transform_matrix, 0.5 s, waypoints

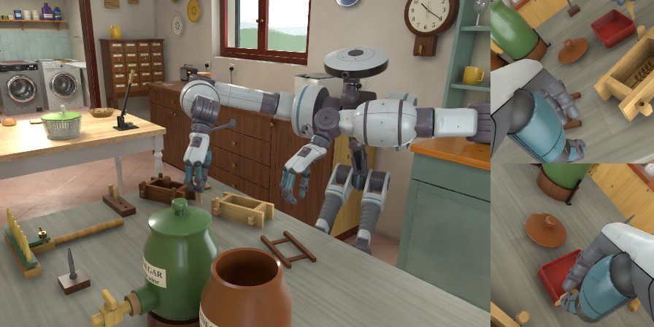R 797 -293 132, -6 0 -100, 98 19 -6, 4, tips 22 44 153, 29 67 154, 6 68 155. L 664 -13 114, 0 0 -100, -95 31 0, 34, tips 21 -31 153, 30 -85 154, 6 -85 154. Base. Camera 1753 420 619, -82 -47 -33, -50 87 1
right matrix: -0.194 0.979 -0.058 0.797 0.981 0.195 -0.003 -0.293 0.008 -0.057 -0.998 0.132; gripper: 0.004; thumb: 0.022 0.044 0.153; index: 0.029 0.067 0.154; middle: 0.006 0.068 0.155
left matrix: -0.310 -0.951 0.002 0.664 -0.951 0.310 -0.002 -0.013 0.001 -0.003 -1.000 0.114; gripper: 0.034; thumb: 0.021 -0.031 0.153; index: 0.030 -0.085 0.154; middle: 0.006 -0.085 0.154
base: 0.000 0.000 0.000

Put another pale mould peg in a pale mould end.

right matrix: -0.193 0.978 -0.083 0.766 0.981 0.194 0.007 -0.159 0.023 -0.080 -0.997 0.130; gripper: 0.000; thumb: 0.022 0.055 0.150; index: 0.029 0.063 0.153; middle: 0.006 0.063 0.152
left matrix: -0.310 -0.951 0.003 0.664 -0.951 0.310 -0.003 -0.013 0.002 -0.004 -1.000 0.113
